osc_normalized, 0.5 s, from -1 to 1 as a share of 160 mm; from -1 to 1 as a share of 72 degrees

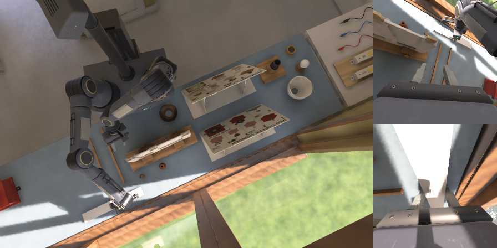R 654 -252 18, 10 -51 -85, 98 20 0, 50. L 359 -104 246, 50 -16 -85, 34 -87 37, 44. Base. Camera 503 214 1520, -13 3 -99, 23 97 0

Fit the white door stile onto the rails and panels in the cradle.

[-0.078, 0.021, 0.441, 0.096, -0.062, -0.073, 0.28, 0.052, -0.016, 0.004, -0.214, 0.085, 0.163, 0.20, 0.000, 0.000, 0.000]
